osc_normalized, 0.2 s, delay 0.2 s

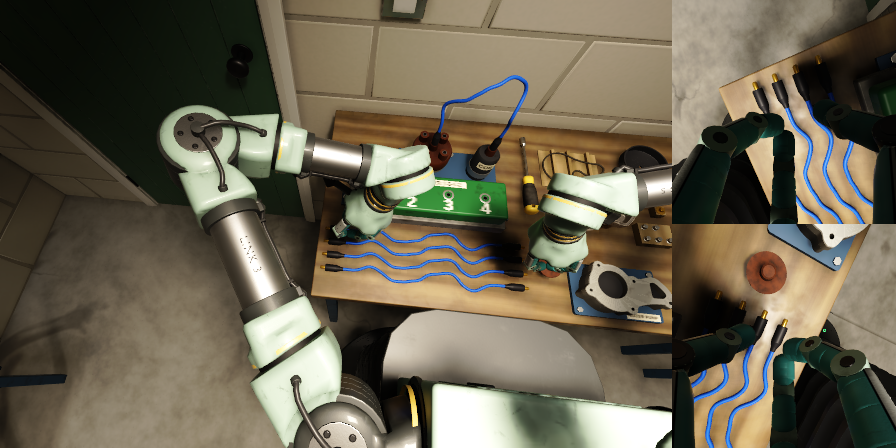R 344 -164 133, -8 -33 -94, -100 8 6, 18, tips 0 -34 146, 7 4 146, -8 4 147. L 370 234 132, -6 33 -94, 99 12 -2, 18, tips 0 34 147, 8 -4 147, -7 -4 146. Base. Camera 111 225 796, 38 5 -93, 11 -99 -1

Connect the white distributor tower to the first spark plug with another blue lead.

[-0.062, 0.008, -0.096, -0.174, 0.026, 0.062, 0.76, 0.000, 0.000, 0.000, 0.000, 0.000, 0.000, 0.000, 0.000, 0.000, -0.120, 0.054, -0.090, 0.174, 0.057, -0.073, 0.76, 0.000, 0.000, 0.000, 0.000, 0.000, 0.000, 0.000, 0.000, 0.000, 0.000, 0.000, 0.000]
